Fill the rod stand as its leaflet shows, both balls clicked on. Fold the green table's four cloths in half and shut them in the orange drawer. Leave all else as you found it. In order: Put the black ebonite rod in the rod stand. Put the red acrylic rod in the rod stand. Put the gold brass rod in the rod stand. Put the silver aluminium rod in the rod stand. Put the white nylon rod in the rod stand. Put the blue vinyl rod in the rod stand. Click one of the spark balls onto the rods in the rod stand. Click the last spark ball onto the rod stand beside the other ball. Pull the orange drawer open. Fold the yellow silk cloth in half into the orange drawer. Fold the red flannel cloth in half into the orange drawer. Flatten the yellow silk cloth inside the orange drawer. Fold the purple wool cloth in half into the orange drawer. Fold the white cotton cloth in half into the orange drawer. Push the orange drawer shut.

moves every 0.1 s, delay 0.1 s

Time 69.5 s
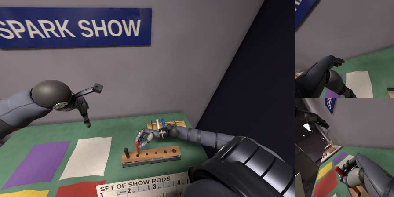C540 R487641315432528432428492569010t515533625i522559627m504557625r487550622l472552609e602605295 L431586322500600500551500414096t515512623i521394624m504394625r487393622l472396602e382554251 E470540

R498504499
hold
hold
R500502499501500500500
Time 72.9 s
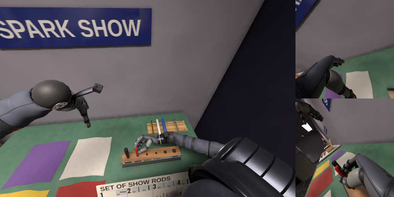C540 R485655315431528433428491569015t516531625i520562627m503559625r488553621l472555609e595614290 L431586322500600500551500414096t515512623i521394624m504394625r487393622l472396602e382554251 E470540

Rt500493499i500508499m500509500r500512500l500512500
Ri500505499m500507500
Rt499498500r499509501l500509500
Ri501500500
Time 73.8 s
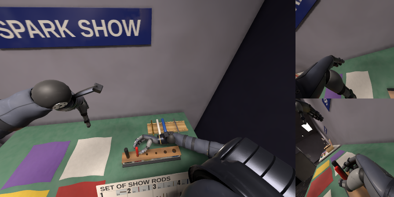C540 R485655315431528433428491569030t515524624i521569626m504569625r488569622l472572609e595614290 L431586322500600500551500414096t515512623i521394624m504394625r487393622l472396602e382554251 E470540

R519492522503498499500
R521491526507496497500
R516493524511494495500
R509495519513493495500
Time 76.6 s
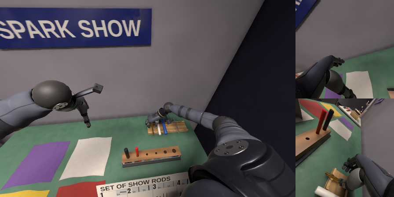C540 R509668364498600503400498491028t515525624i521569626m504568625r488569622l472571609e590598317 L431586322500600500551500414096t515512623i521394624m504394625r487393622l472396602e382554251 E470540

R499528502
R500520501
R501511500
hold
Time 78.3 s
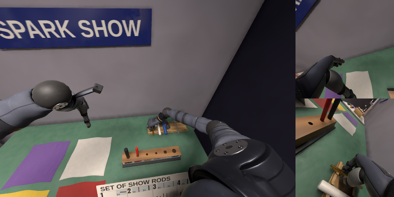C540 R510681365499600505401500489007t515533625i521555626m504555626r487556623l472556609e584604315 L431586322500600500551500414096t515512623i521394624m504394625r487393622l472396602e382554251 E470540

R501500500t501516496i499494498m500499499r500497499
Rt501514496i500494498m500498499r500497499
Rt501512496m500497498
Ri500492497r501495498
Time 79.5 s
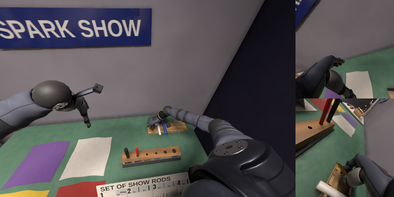C540 R510675365499600505401500489000t515540623i521550624m504555624r487556622l472552609e587601316 L431586322500600500551500414096t515512623i521394624m504394625r487393622l472396602e382554251 E470540

R500471499i499498499m500499500r500498499
R500476499t501507498i500497499m500498500
R500483499
R500491499i500496499m500498499
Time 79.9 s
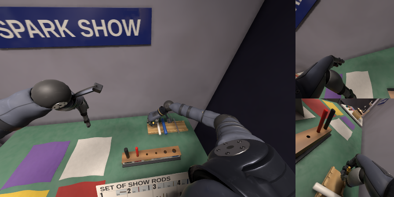C540 R510662365499600506401500489000t515541623i521551624m504555625r488553621l472552609e591595318 L431585322500600500551500414096t515512623i521394624m504394625r487393622l472396602e382554251 E470540

Rt501506498l500499500
Ri499495498
hold
hold
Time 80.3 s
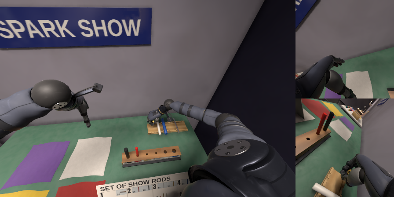C540 R510660365500600505401500489000t515542623i521551625m504554624r487553621l472551609e592594318 L431585322500600500551500414096t515512623i521394624m504394625r487393622l472396602e382554251 E470540

R500503499
R500506497
R501509495m500499500
R501511495
R501513495t501505499i500496499
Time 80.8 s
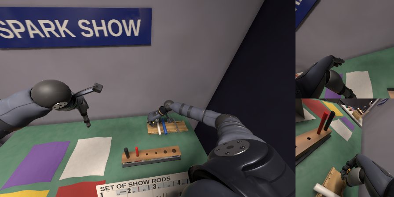C540 R510662364499600505401500489000t515542623i521551625m504553624r487554621l472551609e592594317 L431585322500600500551500414096t515512623i521394624m504394625r487393622l472396602e382554251 E470540

R501513495
R501512496t501506498r500499500
R501512498t501507497i499495498l500499500
R501512500t501508497m500499499
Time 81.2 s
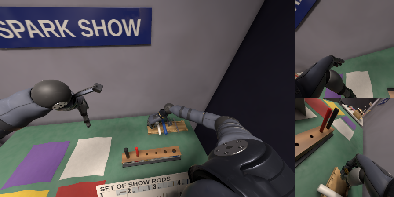C540 R510668362499600505401500489000t515541623i521551625m504553624r487556622l472551609e592597316 L431585322500600500551500414096t515512623i521394624m504394625r487393622l472396602e382554251 E470540

R500512502r501498499
R500512504
R500512505m500499500
R500512505
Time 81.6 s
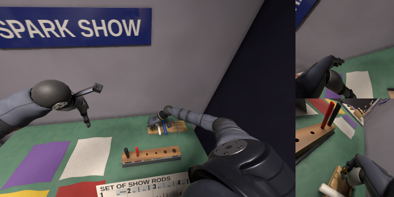C540 R511673362499600505401500489000t514541623i520551625m504553624r487557622l472550609e590599316 L431585322500600500551500414096t515512623i521394624m504394625r487393622l472396602e382554251 E470540

R500511505r500498499
R500510505
R500509505
R500508505501501500500
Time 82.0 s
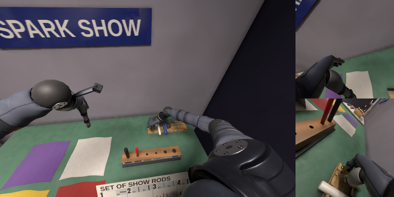C540 R510678365499600505401500489000t514542623i520551625m504552624r487557622l472550609e586602316 L431585322500600500551500414096t515512623i521394624m504394625r487393622l472396602e382554251 E470540

R500506503
R501504501i500494498
hold
hold
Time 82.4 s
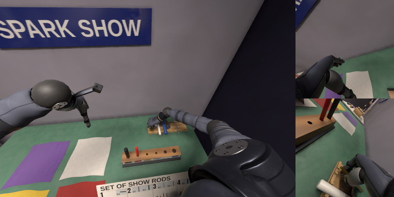C540 R510680366499600507401500490000t514542623i521551625m504552624r487557622l472550609e585603316 L431585323500600500551500414096t515512623i521394624m504394625r487393622l472396602e382554251 E470540

R501502500
hold
R502502497
R502501495
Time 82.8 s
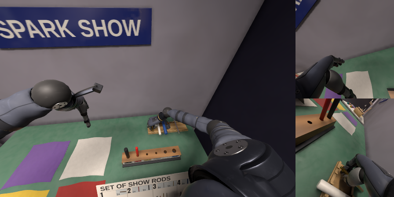C540 R510680366499600507401500490000t515542623i521551625m504552624r487556621l472550609e585603316 L431585322500600500551500414096t515512623i521394624m504394625r487393622l472396602e382554251 E470540

R502501493l501500500
R502501491l502499500
hold
Rl503499500
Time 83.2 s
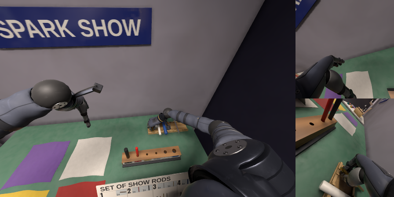C540 R511680364499600507401500490000t514541623i521551625m504552624r487557622l471550609e587603315 L431586322500600500551500414096t515512623i521394624m504394625r487393622l472396602e382554251 E470540

hold
Rl504499499
R501502497498500500500t502506498i499496498r500499500l503499499
Rt501502499i500499499r500499500l501500500
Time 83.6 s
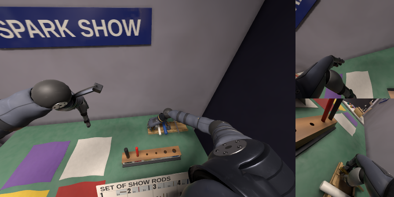C540 R511680364499600508401500490000t514541623i521551625m504552624r487557622l471550609e587603315 L431586322500600500551500414096t515512623i521394624m504394625r487393622l472396602e382554251 E470540

Rt500499500i500501500m500501500r500501500l500501500
Rt500498500i500502500m500503500r500502500l500502500
Rt500497500i500504500m500504500r500504500l500503500
Rt500496500i500505500m500505500r500505500l501503500
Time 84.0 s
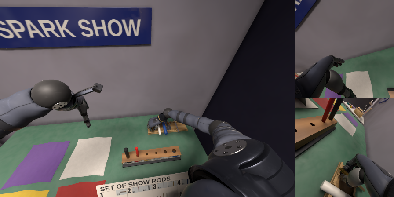C540 R511680364499600507401500490000t514539623i521552625m504554624r487558622l470551609e587603315 L431585322500600500551500414096t515512623i521394624m504394625r487393622l472396602e382554251 E470540

R500501498t500487501i500513501m500512501r500511500l502519500
Rt501488501i500516500m500512501r500508500l501516500
Ri501519500
Rt501497500i501514500l501505500
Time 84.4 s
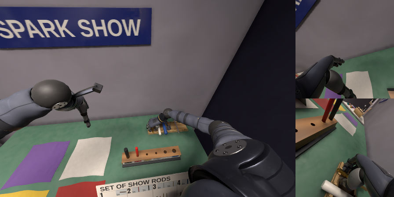C540 R511680364499600506401500490024t515527624i520565624m504566625r487568622l471568609e587603315 L431585322500600500551500414096t515512623i521394624m504394625r487393622l472396602e382554251 E470540

hold
hold
Ri501502501
R500499500i501500501
Ri501499501
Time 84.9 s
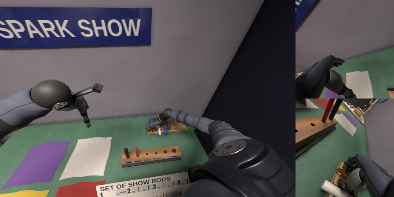C540 R511680364499600506400500490031t515525624i521574625m504568625r487569622l472571610e587603315 L431585322500600500551500414096t515512623i521394624m504394625r487393622l472396602e382554251 E470540

R499499501i500498501
R499499502i500497500
R500498502i500497500
Ri500497500
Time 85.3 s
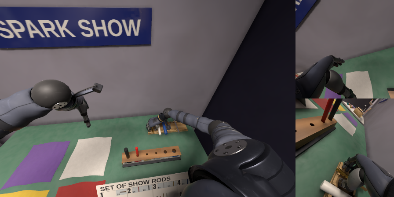C540 R511680364499600506401500490030t515525624i521572626m504568625r487569622l472571610e586603315 L431585322500600500551500414096t515512623i521394624m504394625r487393622l472396602e382554251 E470540

Ri500497500
hold
hold
R500499504499500499500
R499498509497500499500
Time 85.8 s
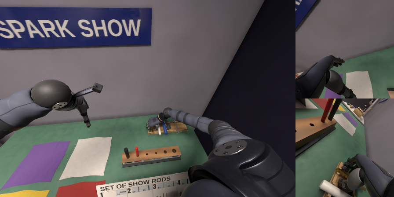C540 R511680364499600506401500490028t515525624i521569626m504568625r487569622l472571610e586603315 L431585322500600500551500414096t515512623i521394624m504394625r487393622l472396602e382554251 E470540

R498498514496500500500
R498499517496499500500
R498501517
R499502515
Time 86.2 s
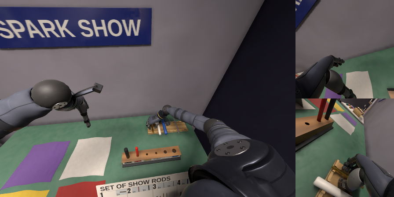C540 R510679370500600501401500489028t515525624i521569626m504568625r487569622l472571610e580604318 L431585322500600500551500414096t515512623i521394624m504394625r487393622l472396602e382554251 E470540

R499502511
R499501508
R500501505
Rr501501500
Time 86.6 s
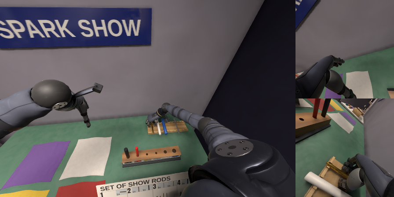C540 R510680375500600500401500489028t515525624i521569626m504568625r487568622l472571610e575604321 L431585323500600500551500414096t515512623i521394624m504394625r487393622l472396602e382554251 E470540

hold
hold
Rt501508500i500497500m500496500
Rt500509500i501492498m500493497
Rt500509499m500493497
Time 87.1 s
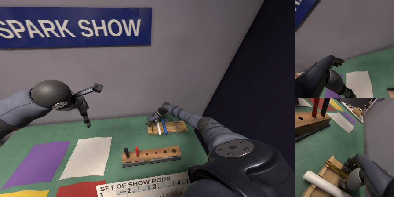C540 R510680375500600500401500489026t515527624i521568626m504567625r488569621l472571610e575604321 L431585322500600500551500414096t515512623i521394624m504394625r487393622l472396602e382554251 E470540

Rt501511499i500493498m500493497
Rt502511498i499494498m500493497
Rt501511498i499494498m500493497
Rt501514496i499493497
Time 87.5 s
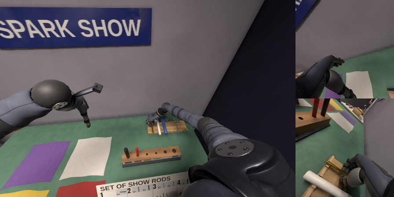C540 R510680375500600500401500489008t516537624i522560624m504560622r488569621l472571610e575604321 L431585322500600500551500414096t515512623i521394624m504394625r487393622l472396602e382554251 E470540

Rm500493497
Rt500514496
hold
Rt500515495
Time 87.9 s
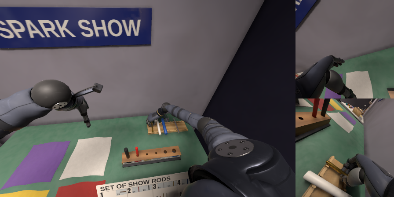C540 R510680375500600500401500489007t516537625i521559623m504558621r488569621l472571610e575604321 L431585322500600500551500414096t515512623i521394624m504394625r487393622l472396602e382554251 E470540

hold
R500500500
R500496500
R500490499
R500486499
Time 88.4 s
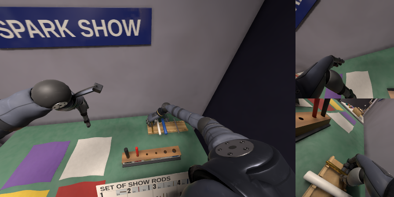C540 R510679375500600500401500489007t515537625i521559623m504558622r488569622l472571610e575604321 L431585322500600500551500414096t515512623i521394624m504394625r487393622l472396602e382554251 E470540

R500487499e507491503
R500491499e505493502
hold
R499499499499500500500
